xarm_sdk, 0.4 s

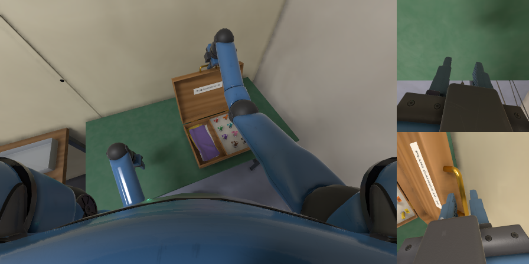R 819 -58 399, 51 20 -84, 78 31 55, 25. L 314 320 142, 0 0 -100, 18 -98 0, 40. Base. Head 0 60. Camera 97 0 903, 50 0 -87, 0 -100 0
right.set_servo_cartesian([818.6, -58.2, 398.8, 146.8, 0.3, 111.4])
right.set_gripper_position(230)
left.set_servo_cartesian([313.9, 319.8, 142.0, 179.9, -0.2, 10.1])
left.set_gripper_position(360)
base.move(0.0, 0.0, 0.0)
head.move(0.0, 60.3)

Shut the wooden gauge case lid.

right.set_servo_cartesian([826.8, -55.1, 386.1, 146.7, -0.2, 111.4])
left.set_servo_cartesian([313.8, 319.8, 142.0, 179.9, -0.2, 10.1])
base.move(-0.1, -0.1, 0.0)
